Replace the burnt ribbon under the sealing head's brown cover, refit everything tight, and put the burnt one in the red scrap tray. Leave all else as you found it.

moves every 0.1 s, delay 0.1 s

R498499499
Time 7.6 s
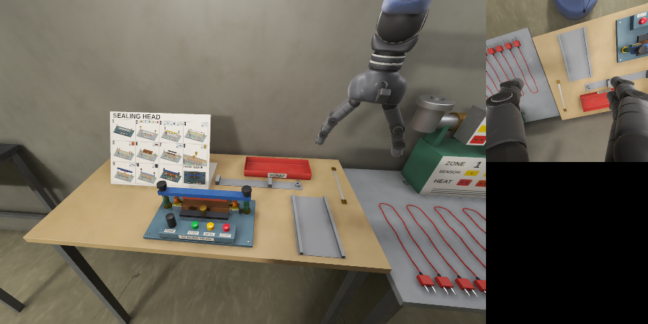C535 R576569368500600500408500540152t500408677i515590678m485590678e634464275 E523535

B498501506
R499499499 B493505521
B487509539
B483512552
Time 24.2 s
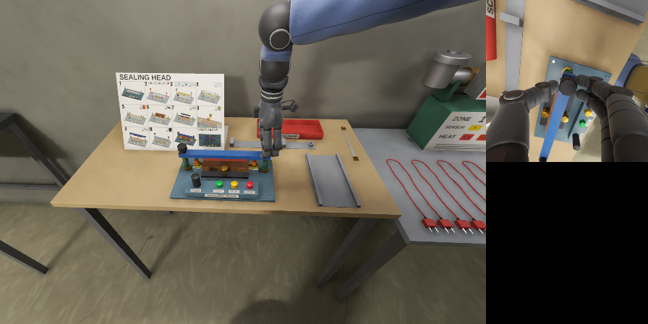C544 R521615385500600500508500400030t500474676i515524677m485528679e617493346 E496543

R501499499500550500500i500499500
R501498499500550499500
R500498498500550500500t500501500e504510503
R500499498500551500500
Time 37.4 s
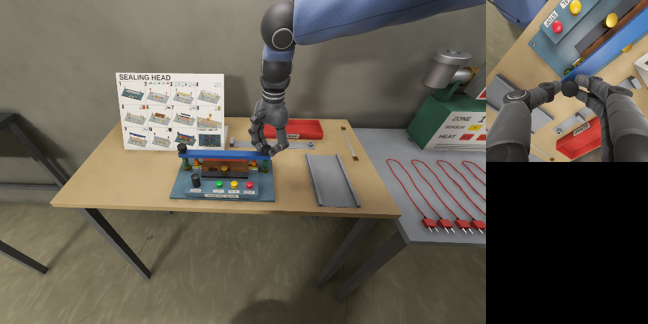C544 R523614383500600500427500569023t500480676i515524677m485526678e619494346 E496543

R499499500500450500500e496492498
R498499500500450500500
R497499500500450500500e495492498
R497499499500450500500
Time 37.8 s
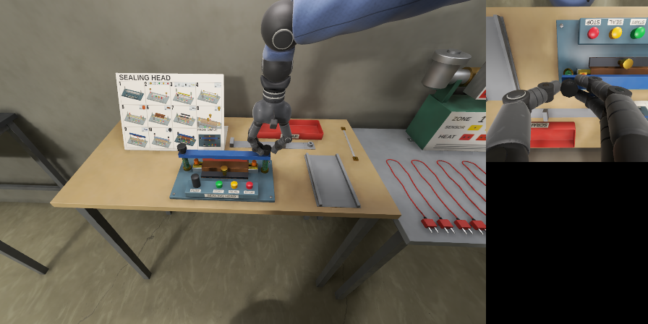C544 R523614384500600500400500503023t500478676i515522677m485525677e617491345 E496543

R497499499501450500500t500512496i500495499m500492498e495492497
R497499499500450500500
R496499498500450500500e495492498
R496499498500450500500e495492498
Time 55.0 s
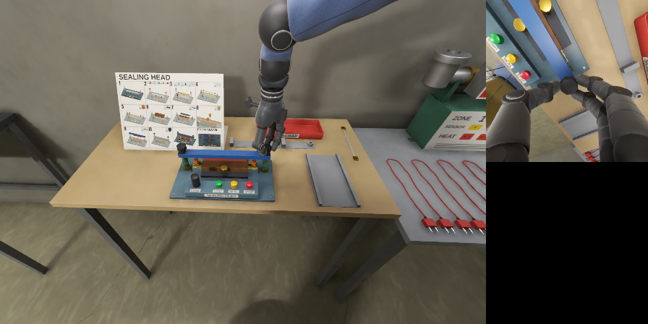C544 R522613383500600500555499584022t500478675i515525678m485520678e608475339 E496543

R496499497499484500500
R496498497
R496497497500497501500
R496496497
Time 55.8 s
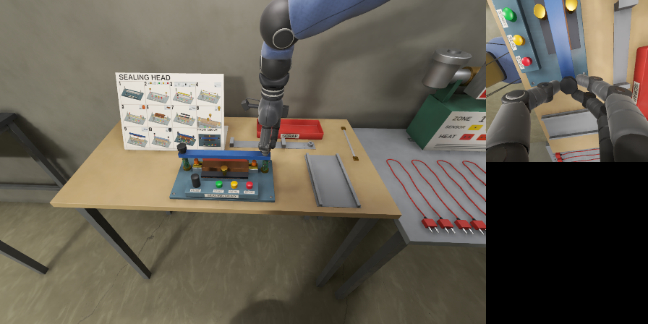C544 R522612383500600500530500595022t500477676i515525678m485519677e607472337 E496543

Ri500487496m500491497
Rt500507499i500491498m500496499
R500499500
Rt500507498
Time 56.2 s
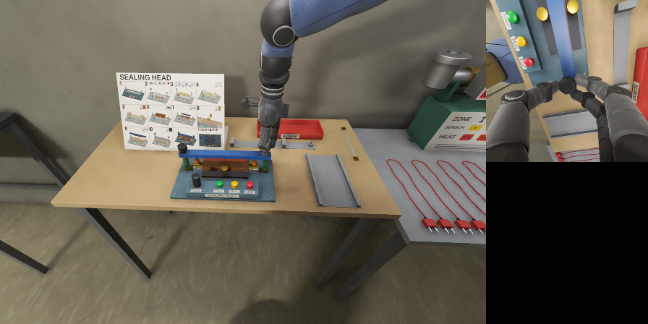C544 R521611383500600500531500595022t500475676i515523678m485518677e608472337 E496543

hold
R499495498500505499500
R499490498500513499500
R502487496500522500500
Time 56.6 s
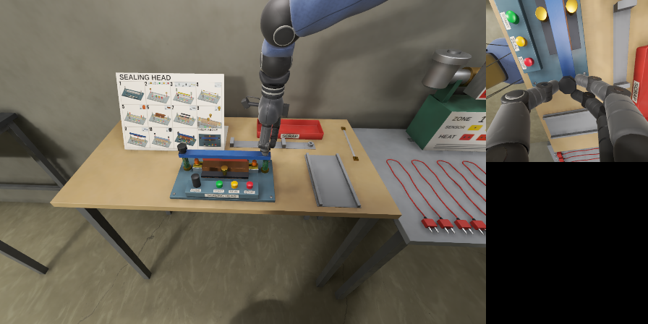C544 R522610383500600500533500594023t500475677i515523678m485518677e607472337 E496543

R508489493500531500500t500509497i500490496m500494498e523514499
R514495490500537500500t500510497i500489496e530524503
R516503488500541500500t500511496i500488496m500493498
R515509488500543500500
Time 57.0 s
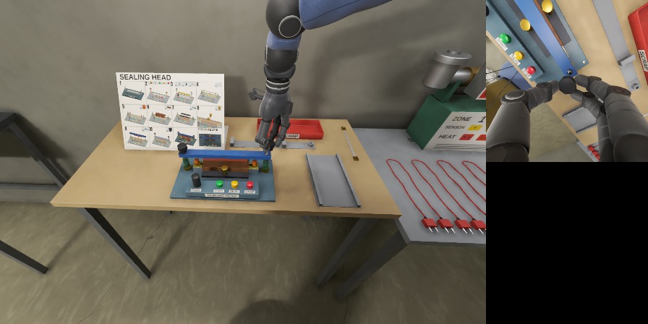C544 R525606381500600500569500573022t500475677i515523678m485518677e616476336 E496543

R514512487500544499500
R513513488500544499500e518516500
R514514488500544500500e518516499
R514514488500543500500e519517499
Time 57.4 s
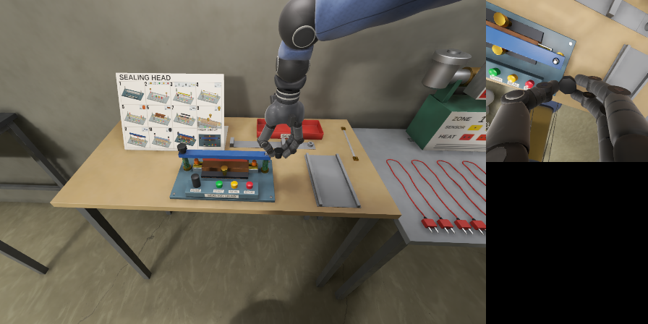C544 R531612376500600500598500518022t500476676i515523678m485518677e624483336 E496543

R514514489500544500500e518518500
R512516490499544500500e516519501
R511517491499544500500e515519501
R510518491500544499500e513519502
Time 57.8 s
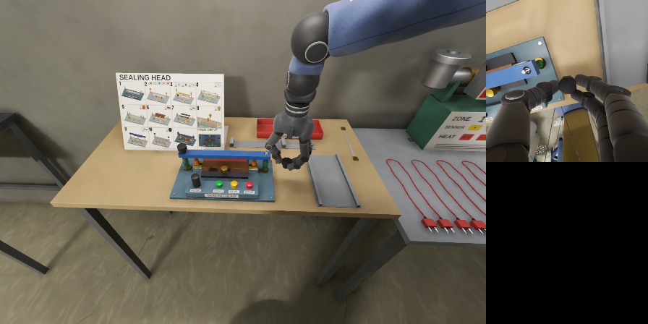C544 R537619372500600500589500455022t500476676i515523678m485518677e631490336 E496543

R509519492500544499500e512519503
R507520493500543499500e510520505
R505521495500542500500e508520505
R503521496500538500500e506519506
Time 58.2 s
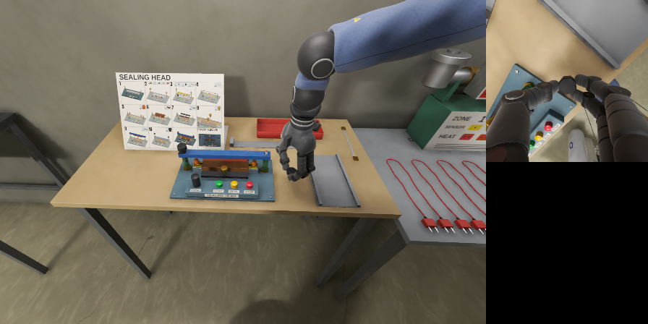C544 R542627369500600500545500411022t500476676i515523678m485517677e635497337 E496543

R501521497500532500500e504518507
R500518498500523500500
R500513498500513500500
R499506499501506500500
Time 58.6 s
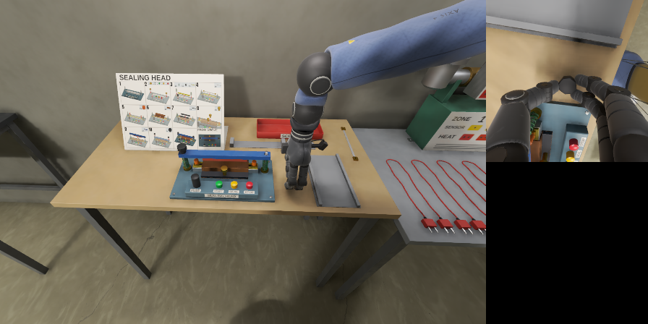C544 R543637368500600499500499400022t500476676i515523678m485517677e636504340 E496543

hold
hold
hold
R499499499
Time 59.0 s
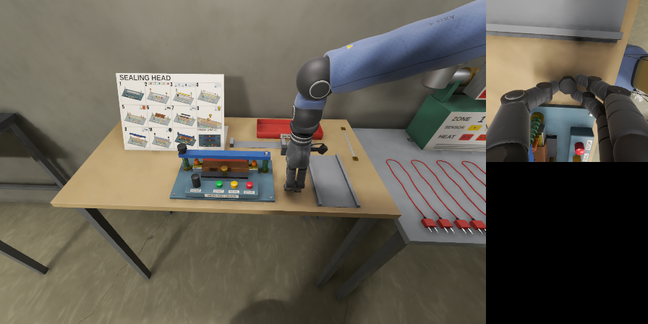C544 R543638368500600500494500400022t500476676i515523678m485518678e636506341 E496543

hold
hold
R499499499
R499500499500500500500t500506498i500492497m500496498
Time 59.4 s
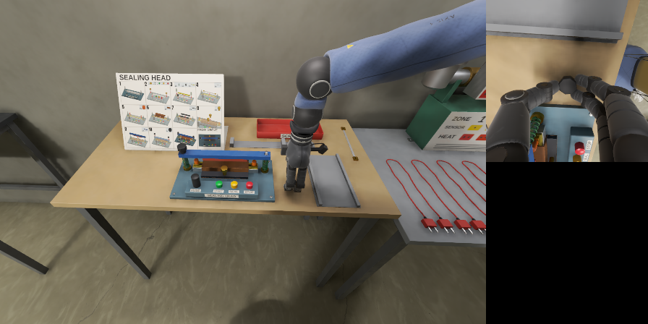C544 R543638368500600500494500400022t500476676i515523678m485518678e636506341 E496543

Rt500501500i500499500m500499500
R500501499t500499500i500501500m500501500
Rt500498500i500502500m500503500
Rt500497500i500503500m500504500
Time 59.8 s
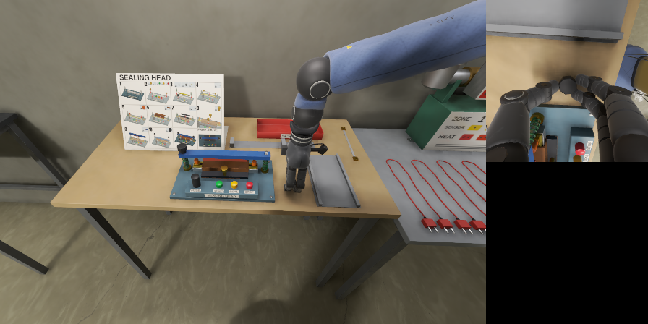C544 R543638368500600500494500400025t500474676i515524678m485519678e636506341 E496543

Rt500494500i500506500m500509500
Rt500491500i500508500m500512500
Rt500495500i500506500
Ri500503500
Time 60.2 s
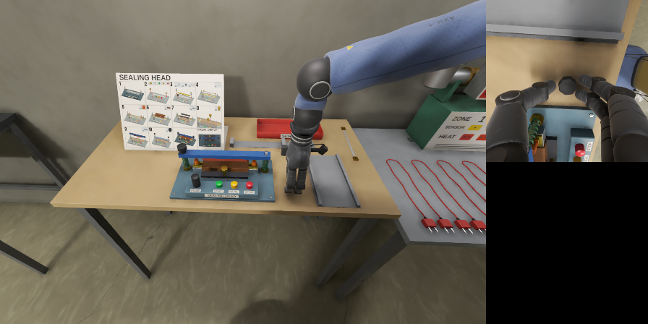C544 R543638368500600500494500400041t500467676i515531678m485529678e637506341 E496543

hold
R499498499
R499497499
R499495499
R499490499500501500500
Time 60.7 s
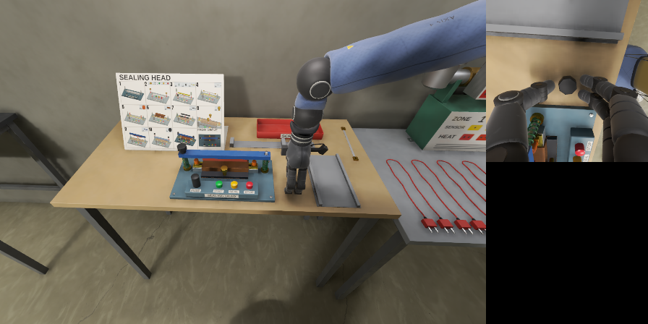C544 R543638368500600500494500400044t500466676i515533678m485532678e637506341 E496543

R497481498500505500500
R493469498500510500500
R483463497500515499500e491480497
R468465494499521499500e478477505
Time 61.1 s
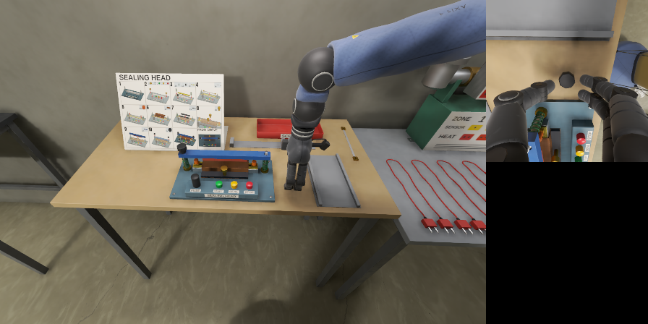C544 R542631367499600500487500401044t500466676i515533678m485532678e637502338 E496543

R455470492499525499500e466480513
R448476491500528500500e461485517
R447479491500528500500e460488517
R447479491500529500500e459489516
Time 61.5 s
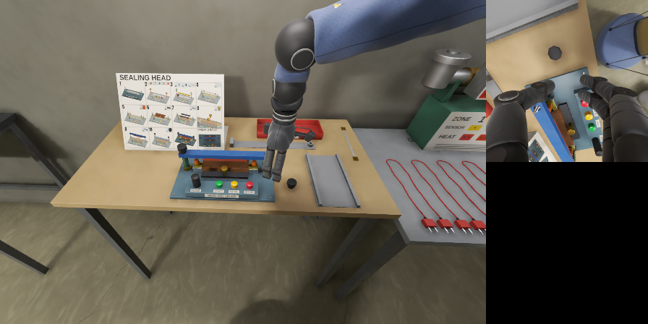C544 R525618365500600500454500411044t500466676i515533678m485532678e624493343 E496543

R447478494500529500500e458491515
R446478498500528501500e458492514
R447479503500528501500e458493513
R447480509500529501500e457494512
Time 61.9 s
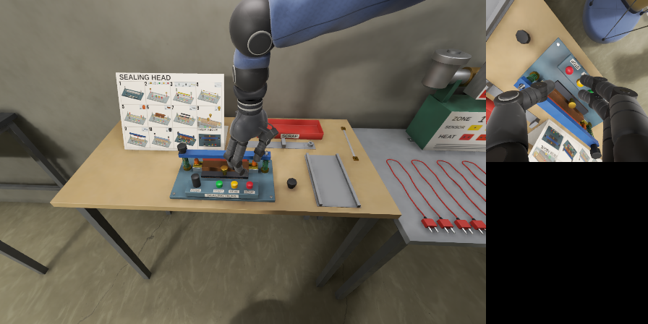C544 R503609363501600500422501437044t500466676i515533678m485532678e604488349 E496543

R448480514500529501500e457497511
R450480519500529500500e458499510
R452481522500528500500e457493505
R452482524500528501500e453485499
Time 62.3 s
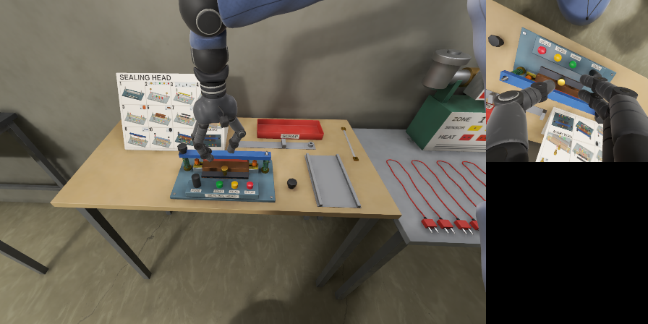C544 R482601369501600500403501475044t500466676i515533678m485532678e585485354 E496543

R452484526501528501500e453490500
R452491527501528500500e453503506
R455503526501527500500e456516511
R463519522501525501500e464524515
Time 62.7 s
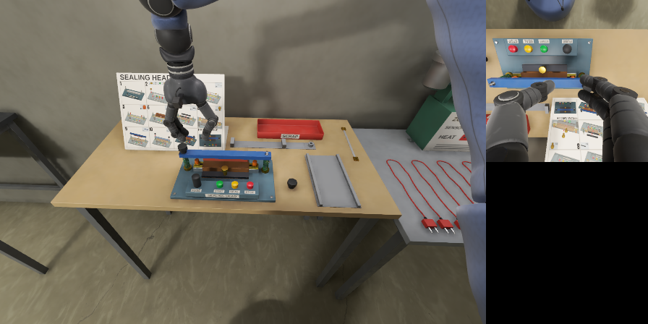C544 R462595380501600499401501516044t500466676i515533678m485532678e564481354 E496543

R474531515501522501500
R486537507501518500500
R495535501501513500500
R499525499501507501500
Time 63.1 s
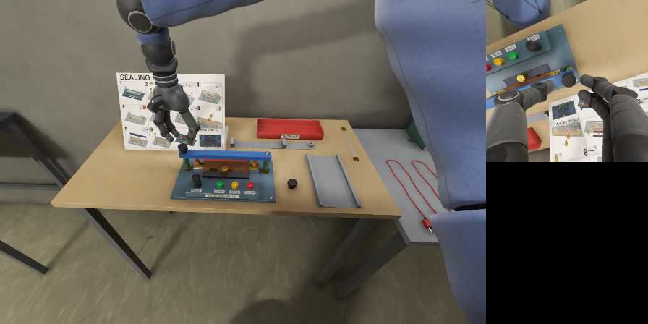C544 R451607387501600499412501547044t500466676i515533678m485532678e553492360 E496543

R500513498501503501500
hold
R499501499
hold
